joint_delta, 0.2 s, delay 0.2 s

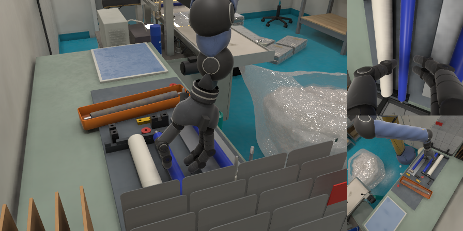R joints 86 62 -114 107 -52 -24 -41, 728 -453 931, 30 -5 -95, -94 16 -31, 40, tips 0 -32 177, 15 30 178, -15 31 178. Torso joints 902. Base. Camera 1008 55 1442, -39 -74 -54, -88 47 -2

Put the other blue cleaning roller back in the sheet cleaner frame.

R484486487473535499484502t500499500i500501500m500501500 T502 B500500500
